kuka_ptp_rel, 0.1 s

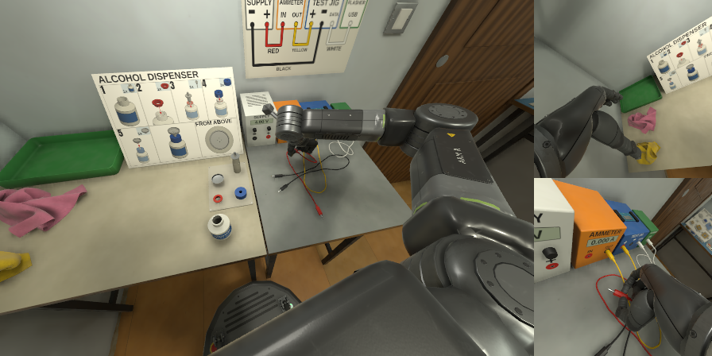R joints 90 55 -95 110 52 -101 129, 490 -332 53, 10 3 -99, 31 -95 0, 0, tips 17 36 105, 19 56 108, 7 45 63, -10 43 56, -22 42 51. L joints 122 52 -55 77 77 -115 20, 462 384 479, 0 0 -100, -100 0 0, 96, tips 15 12 123, 21 -106 124, 4 -106 125, -13 -107 122, -28 -104 102. Torso joints 250. Base. Head -24 48. Camera 103 -31 512, 55 -27 -79, -40 -92 3

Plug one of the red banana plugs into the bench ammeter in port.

R: PTP_REL {A1 -0.70, A2 -2.21, A3 0.88, A4 -3.34, A5 1.84, A6 -2.59, A7 4.54}
L: PTP_REL {A1 0.01, A2 0.03, A3 0.02, A4 0.06, A5 0.02, A6 -0.03, A7 0.03}
